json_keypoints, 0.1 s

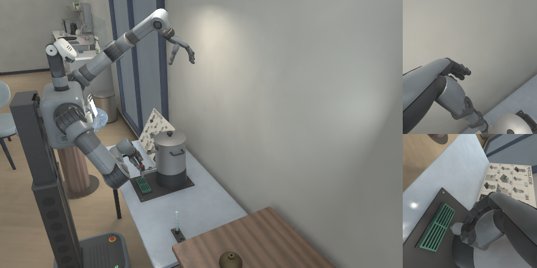R 370 17 157, 39 -21 -90, 13 98 -18, 21, tips 19 28 123, 25 62 123, 6 68 123, -14 43 57. L 629 -25 781, 0 0 -100, -100 0 0, 96, tips 17 13 122, 29 -106 123, 6 -107 125, -18 -107 121. Base. Camera 173 -1391 1115, 34 82 -46, 93 -38 2
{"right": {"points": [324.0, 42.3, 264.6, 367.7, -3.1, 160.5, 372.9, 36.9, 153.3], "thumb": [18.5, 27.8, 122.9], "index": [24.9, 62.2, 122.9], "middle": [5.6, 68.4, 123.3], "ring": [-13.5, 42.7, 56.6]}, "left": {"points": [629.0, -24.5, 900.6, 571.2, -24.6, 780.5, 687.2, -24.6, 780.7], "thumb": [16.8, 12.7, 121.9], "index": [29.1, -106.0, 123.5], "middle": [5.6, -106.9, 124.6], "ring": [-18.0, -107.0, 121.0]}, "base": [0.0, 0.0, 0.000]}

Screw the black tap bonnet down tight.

{"right": {"points": [341.3, 55.0, 265.7, 375.5, 6.1, 161.0, 384.3, 26.3, 156.9], "thumb": [21.0, 53.0, 113.8], "index": [24.5, 56.7, 121.4], "middle": [5.6, 54.0, 118.3], "ring": [-13.4, 42.7, 56.5]}, "left": {"points": [631.8, -23.9, 899.4, 573.8, -24.1, 779.4, 689.8, -24.1, 779.4]}, "base": [-0.1, 0.0, 0.000]}
